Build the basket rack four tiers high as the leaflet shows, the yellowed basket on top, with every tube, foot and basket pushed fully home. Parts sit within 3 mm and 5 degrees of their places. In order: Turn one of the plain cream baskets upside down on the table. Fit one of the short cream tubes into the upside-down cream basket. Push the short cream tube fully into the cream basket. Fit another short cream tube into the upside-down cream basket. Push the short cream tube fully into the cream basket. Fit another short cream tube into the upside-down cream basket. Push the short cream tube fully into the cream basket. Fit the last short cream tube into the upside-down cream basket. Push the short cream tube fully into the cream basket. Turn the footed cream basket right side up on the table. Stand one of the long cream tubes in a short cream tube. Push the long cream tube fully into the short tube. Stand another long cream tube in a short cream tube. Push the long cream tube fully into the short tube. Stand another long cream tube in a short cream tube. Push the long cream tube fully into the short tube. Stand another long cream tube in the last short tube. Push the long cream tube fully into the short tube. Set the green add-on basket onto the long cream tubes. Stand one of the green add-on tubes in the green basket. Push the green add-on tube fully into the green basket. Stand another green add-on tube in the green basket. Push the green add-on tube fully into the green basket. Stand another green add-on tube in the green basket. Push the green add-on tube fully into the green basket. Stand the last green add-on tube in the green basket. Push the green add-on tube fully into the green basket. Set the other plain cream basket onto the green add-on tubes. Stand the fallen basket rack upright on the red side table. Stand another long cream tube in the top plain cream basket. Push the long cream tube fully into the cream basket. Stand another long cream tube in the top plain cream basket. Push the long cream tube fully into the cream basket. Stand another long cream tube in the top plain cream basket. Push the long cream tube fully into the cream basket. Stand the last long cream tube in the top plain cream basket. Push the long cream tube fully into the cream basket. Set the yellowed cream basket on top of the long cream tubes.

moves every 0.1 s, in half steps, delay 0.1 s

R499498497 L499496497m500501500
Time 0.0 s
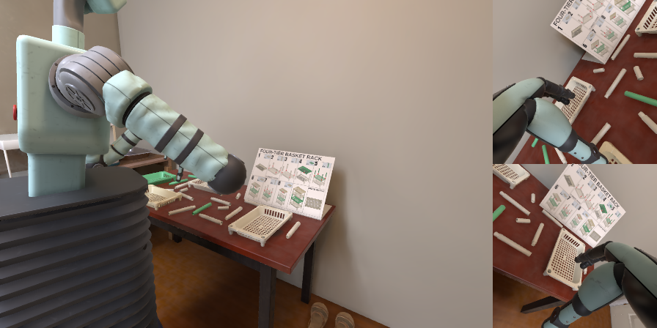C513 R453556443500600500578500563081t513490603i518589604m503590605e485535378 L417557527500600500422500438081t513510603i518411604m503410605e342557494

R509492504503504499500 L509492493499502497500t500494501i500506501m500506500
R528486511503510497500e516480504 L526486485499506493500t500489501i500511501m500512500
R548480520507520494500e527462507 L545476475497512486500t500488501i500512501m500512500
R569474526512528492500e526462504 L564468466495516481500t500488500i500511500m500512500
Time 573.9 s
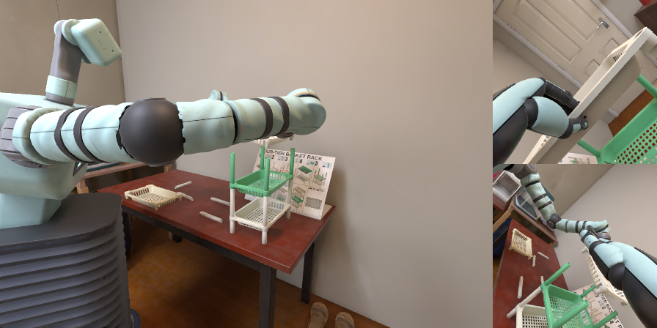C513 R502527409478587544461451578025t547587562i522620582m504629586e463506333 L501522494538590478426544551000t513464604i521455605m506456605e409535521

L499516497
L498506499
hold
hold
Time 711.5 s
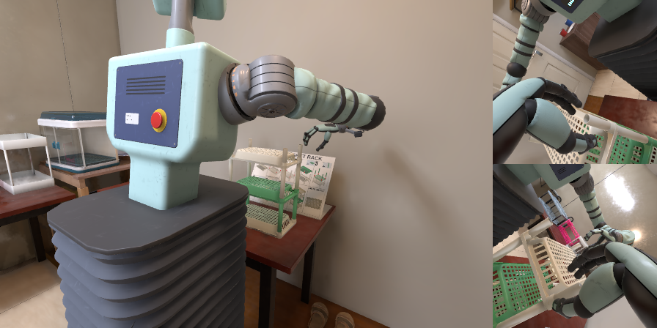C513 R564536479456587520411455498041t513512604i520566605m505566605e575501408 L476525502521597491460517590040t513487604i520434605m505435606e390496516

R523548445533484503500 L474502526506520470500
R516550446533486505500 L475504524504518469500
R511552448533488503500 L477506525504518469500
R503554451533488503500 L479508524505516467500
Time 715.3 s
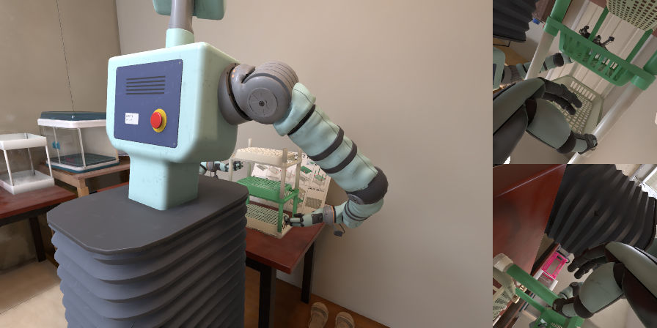C513 R540596448437520575423497436041t513512604i520566605m505566605e564540378 L491564521595476518481502598040t513487604i520434605m505435606e395548489

R490496513 L515496500
R484496517 L521496502
R483496521 L525496502
R483496521 L525496502
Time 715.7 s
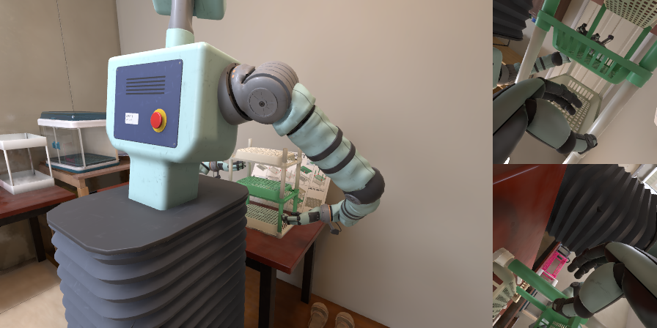C513 R537596452436520575423497436041t513512604i520566605m505566605e564541380 L495564522595476518482502598040t513487604i520434605m505435606e398548490

R481496520 L525496502
R482496518 L523496501
R484496517 L521498502
R488496512 L516496502
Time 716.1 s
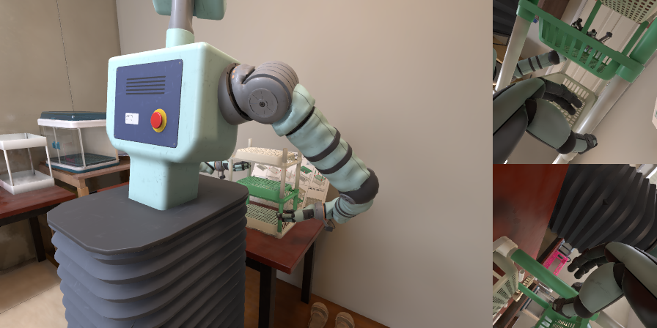C513 R534595456437520575424497436041t513512604i520566605m505566605e562542383 L501564523595476518482502598040t513487604i520434605m505435606e403548491

R491496507 L510496502
hold
hold
hold
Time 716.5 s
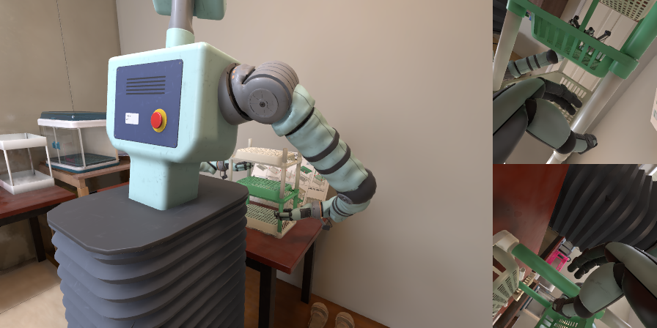C513 R532595458437520575423497436041t513512604i520566605m505566605e561542384 L503564523595476518481502598040t513487604i520434605m505435606e406548492

Rt500506500i500494500m500495500 Lt500494500i500505500m500506500
hold
Ri500494500m500495500 Li500505500m500506500
Rt500504500i500494500m500495500 Lt500496500i500505500m500506500
Rt500504500i500494500m500495500 Lt500496500i500504500m500506500
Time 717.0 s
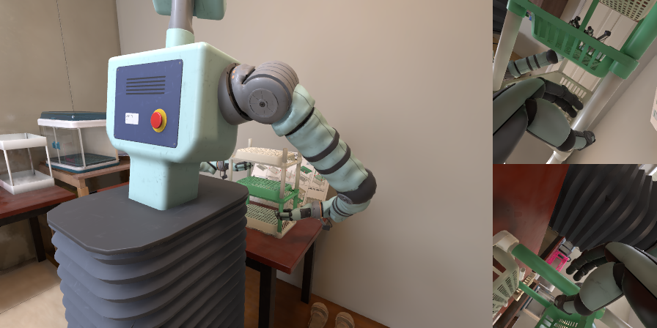C513 R532595458437520575423497436030t513517604i520560606m505561605e561542384 L503564523595476518481502598030t513482604i520439605m505440606e406548492

Ri500494500m500495500 Lt500496500i500505500m500506500
Rt500504500i500494500m500495500 Lt500496500i500505500m500506500
Rt500504500i500494500m500495500 Lt500501500i500505500m500506500
Rt500504500i499494500m500494500 Lt500501500i500505500m500506500
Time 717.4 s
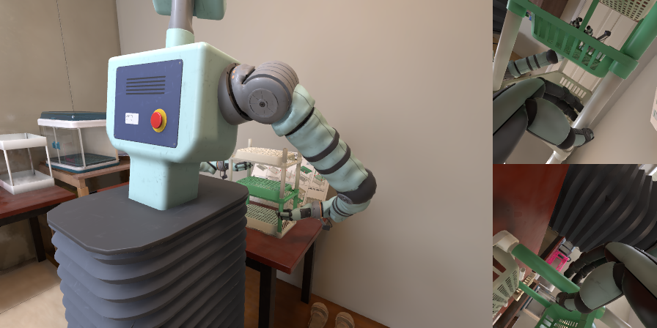C513 R532595458437520575423497436019t513522604i521552606m505554606e561542384 L503564523595476518481502598019t513479605i520446605m505448606e406548492

Rt500504500i499499500m500494500 Li500505500m500506500
Rt500499500m500494500 Li499505500m500506499
Rt500505499i499494499m500498499 Li499505500m500501499
Rt501516495i499489497m500494496 Li500505500
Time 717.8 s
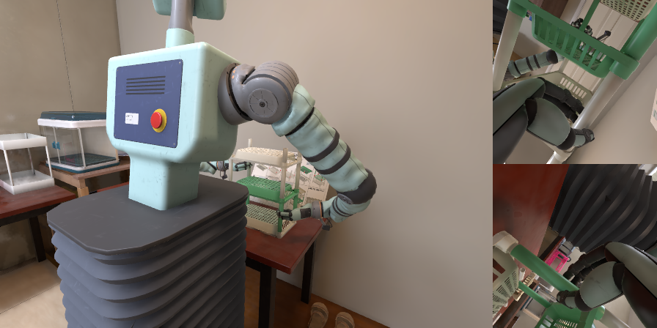C513 R532595458437520575423497436015t513522605i520551606m505550606e561542384 L503564523595476518481502598016t513481605i520451605m506453606e406548492

Rt502526490i498486494m499490493 Li500505500
Rt503528489i497486494m499489494 Lt500493499i500503499m500504499
Rt503528489i496485494m499488494 Lt501483496i498506497m499509496
Lt502474492i497510495m499512494
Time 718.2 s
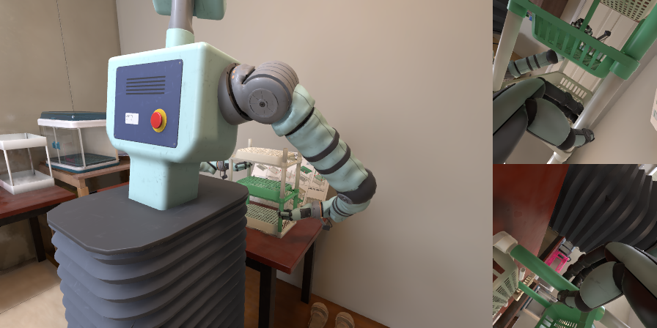C513 R532595458437520575423497436011t513524604i520548606m504548605e561542384 L503564523595476518481502598014t513480605i520455606m506453606e406548492

R498496499 Lt503472489i497511494m499513492
Ri499484493 Lt503472489i497512494m498514492
L499496497
Li498511495m501514493
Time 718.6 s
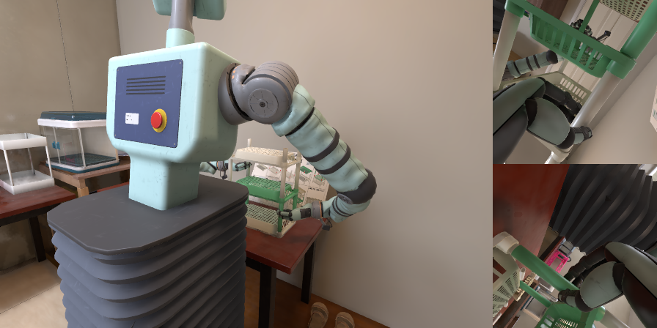C513 R532595458437520575423497436011t512524604i519548606m503549605e561542384 L503564523595476518481501598008t512476604i519456604m503454605e406548492

hold
hold
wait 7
R498494499 L501492498
R498486499 L499486497m497515492
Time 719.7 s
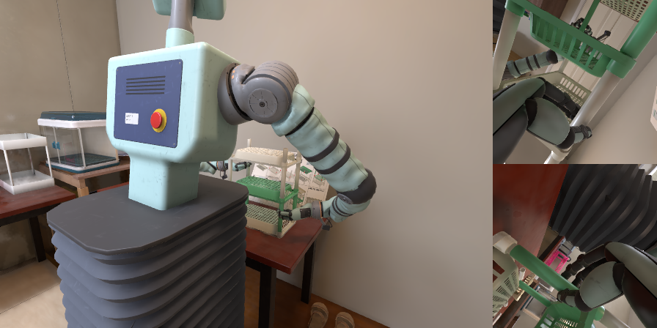C513 R532595458437520575423497436011t513524605i523547606m504548605e562542384 L503564523595476518481502598008t512476604i517456604m507455605e406548492

R498476499i494484493m501489495 L499474497
R497466497 L497466497
R496458494 L496458494
R494452493 L494454493i500509496m499507496
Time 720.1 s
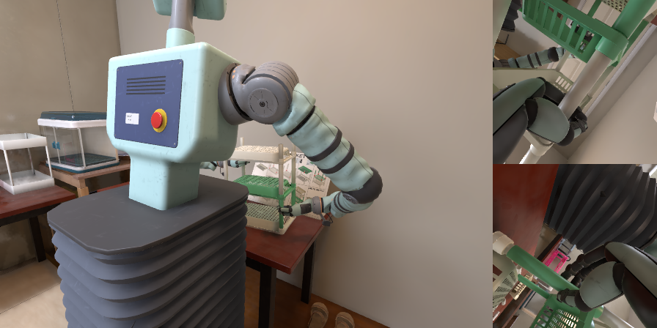C513 R532589458437520575423497436011t513523605i523547606m506548605e564540380 L503557523595476519481502598000t513466601i517459603m505463601e402547492

R494452493 L493454491i500510496
R493454491 L493456491t499508503i502499502m501495504
R494470493 L494470493t500500502i498497501m500497503
Rt506528489i494485493 L497488497t501490497i497501498m499502499
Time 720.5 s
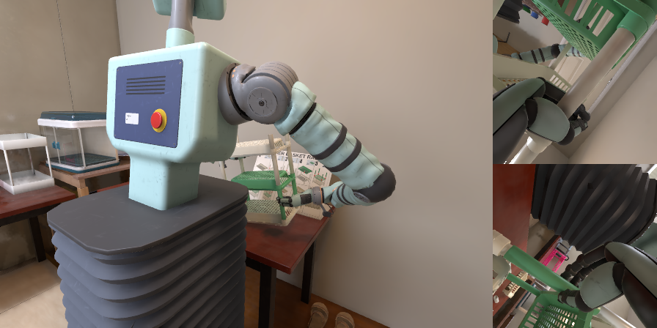C513 R531581456437521575423497436011t512524605i523546605m506549606e566538375 L502549522595477518481501598000t514467602i521460605m505462603e399546493

Lt502478490i497508495m499508494
R498496499500500500500t506528488i493484492 Lt502482492i498508496m499508495
Lt501491496i498505498m500503498
R498496499 L497496497t500501501i499502500m501499502
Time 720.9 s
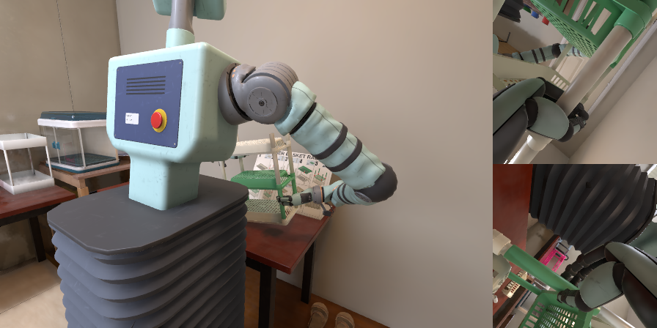C513 R531580456437521575423497436011t512524605i520546606m506549606e567537375 L502549522595476518482502598000t514462601i520458604m504464602e398546493

Ri498485493m499489494 Lt499506502i500499501m500496503
Ri500486494m499491495 Lm500497502
Lt499503501i500501500
Rt505529488i497485493 Lm500499501
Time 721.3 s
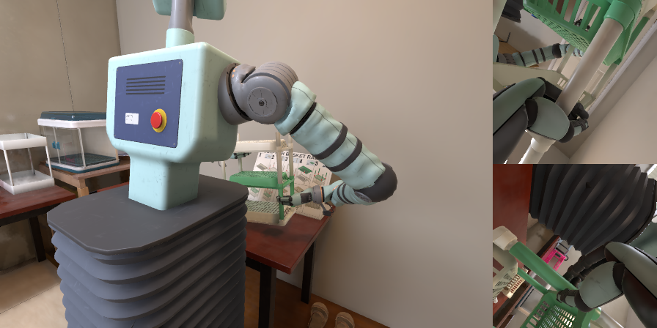C513 R531580456437521575424497436011t513524605i521547606m506548605e567537375 L502549521595476518482502598000t514466603i520456605m505462603e398546493

hold
hold
Lt499500500
Li499501499
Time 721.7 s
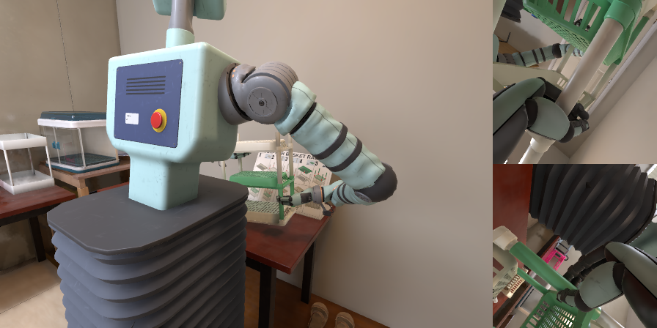C513 R531580456437521575424497436011t513524605i519547606m505548605e567537375 L502549521595476518482502598000t514467603i520457605m505462604e398546493

hold
Lt498499500
Li500501500
hold
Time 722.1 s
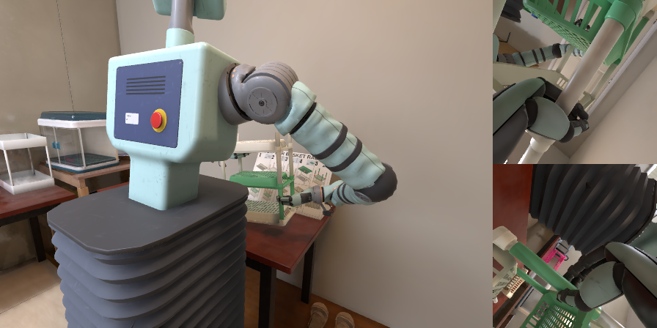C513 R531580456437521575424497436011t513524605i519547606m505548605e567537375 L502549521595476518482502598000t514466603i520457605m505462604e398546493

hold
Lt499500500
R499498502t504526490i498486494 L502498501
R504500506t504524491i498487495m499492496 L506500507
R510504513t504523492 L511504511
R513506516t504522492 L513506516
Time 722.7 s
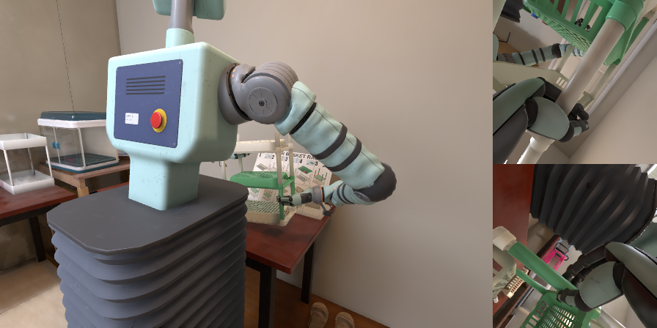C513 R532581457437521575424497436011t514524605i521547606m505549605e567537376 L503549522595476518482502598000t514467603i520458605m505462604e399546493

R515508517m500492496 L515508517
R513508516t503521493 L514510514t499499500
R510510513i496488495m500493497 L511510511
R507512509t503520493 L506512507
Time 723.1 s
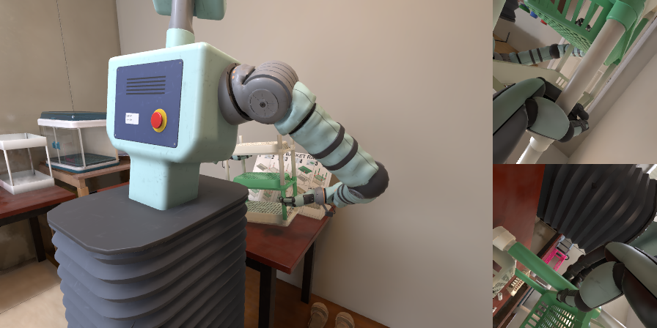C513 R535583461436520574424497436012t514524605i521547606m505549605e566538382 L506552526595476518482502598000t514467603i520458605m505462604e405545495

R502514505i497488495 L503514503
R501514503i499489496 L501516503i500502500
R499514502 L500514500
R498514499 L500512500
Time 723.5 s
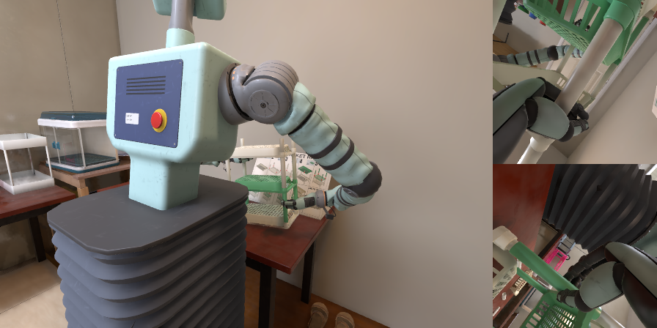C513 R536587462436520574424497436012t513524605i519548606m506549605e564539386 L507556528595476518482502598000t514466603i520458605m505462604e409544496

R498512499 L499512497i499502499m501498500
R498512499 L499512497
R498512499 L498512499
R499510497 L498512499
